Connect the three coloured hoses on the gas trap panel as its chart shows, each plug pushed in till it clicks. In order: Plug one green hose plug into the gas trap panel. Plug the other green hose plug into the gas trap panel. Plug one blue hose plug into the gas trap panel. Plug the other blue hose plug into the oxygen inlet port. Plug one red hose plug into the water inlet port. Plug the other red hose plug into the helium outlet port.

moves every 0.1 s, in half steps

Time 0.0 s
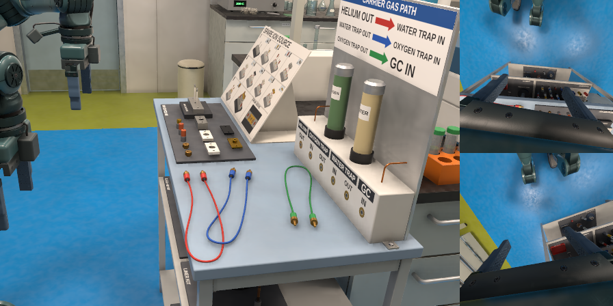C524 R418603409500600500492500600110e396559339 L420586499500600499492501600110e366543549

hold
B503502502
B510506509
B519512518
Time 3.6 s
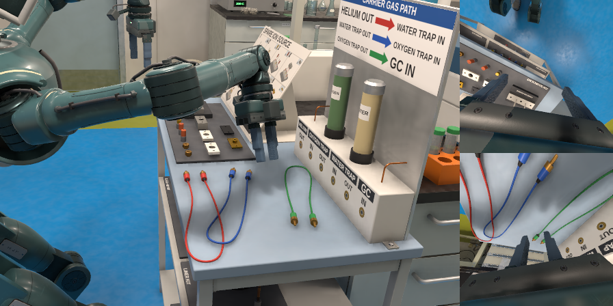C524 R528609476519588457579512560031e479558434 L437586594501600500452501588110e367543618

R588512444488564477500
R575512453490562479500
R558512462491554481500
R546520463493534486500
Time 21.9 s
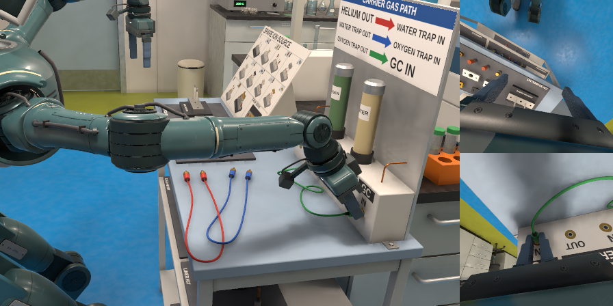C524 R567620444554583512478500598013e470570407 L437586594501600500452501588110e367543618

R498502500500500500500
R496502500
R498502500500498502518
hold
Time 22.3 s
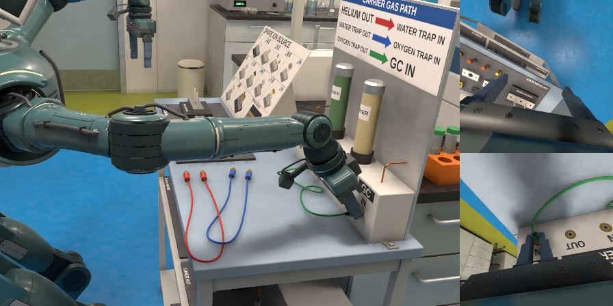C524 R567620444554583512478500597015e470570407 L437586594501600500452501588110e367543618

hold
R498500500
R496496500
R486478497
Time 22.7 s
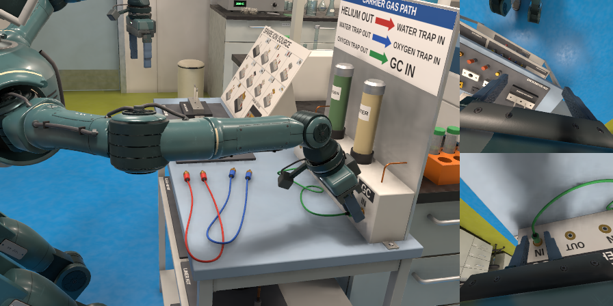C524 R567621444553584512477500597031e469570407 L437586594501600500452501588110e367543618

R474462496500502500500
R460456503504508504500
R453464513509516509500
R452480523519532521500
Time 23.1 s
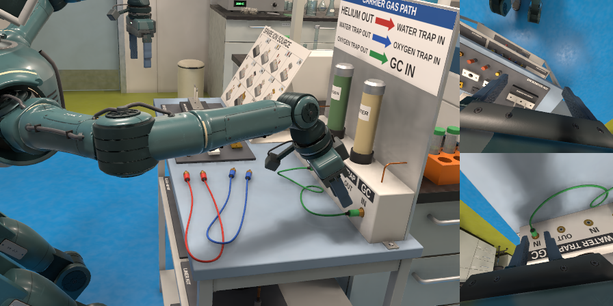C524 R558612445552585512484496599031e465568402 L437586594501600500452501588110e367543618

R454496531528546530500
R451504540533554536500e507482514
R447506546535556538500
R445504550535556538500
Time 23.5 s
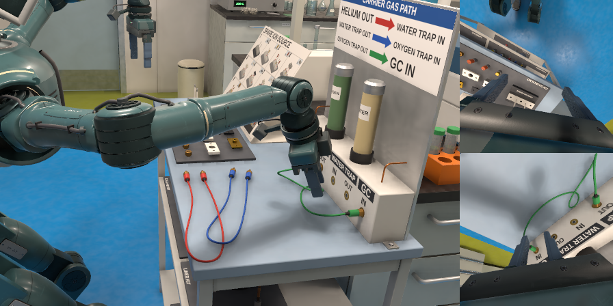C524 R549612452537592515520477595031e466566404 L437586594501600500452501588110e367543618

R443506552535556538500
R445504552533558538500
R445504550533558538500
R445502552535556536500
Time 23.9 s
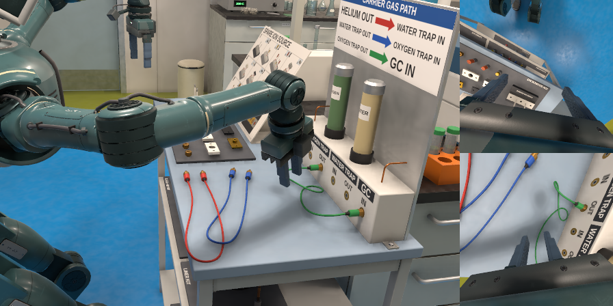C524 R535613465518594529570467564031e466566404 L437586594501600500452501588110e367543618

R447502552535558536500
R447500552535558538500
R449500552535556538500e485506481
R457502545535556536500e483508479
